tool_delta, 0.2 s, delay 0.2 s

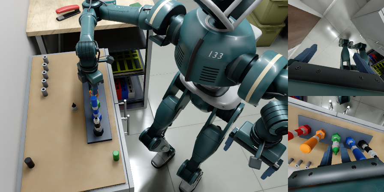R -177 800 694, 0 100 0, 65 0 -76, 24. L 315 662 326, 0 100 0, -71 0 70, 110. Base. Camera 939, 3 77 64, 100 -4 0

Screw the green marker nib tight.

R500500500500500430500 L500500500 B500500500
